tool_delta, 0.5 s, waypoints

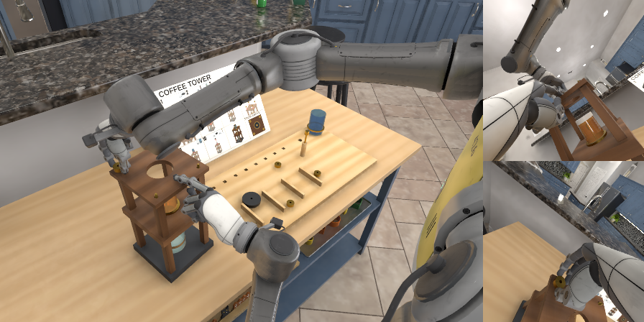R -260 515 582, 0 100 0, -65 0 76, 17, tips 16 33 132, 27 71 135, 6 62 131, -11 44 68. L -107 585 523, -75 49 44, 43 87 -24, 0, tips 27 -85 102, 32 -119 131, 5 -44 70, -11 -40 63. Base. Camera 836, 2 65 76, 100 -2 0

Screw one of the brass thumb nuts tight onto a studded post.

R499503499500501393507t500499501i498496500m501509504r500500504 L501504503499500501500t500500500i498519504m500500499r500500500
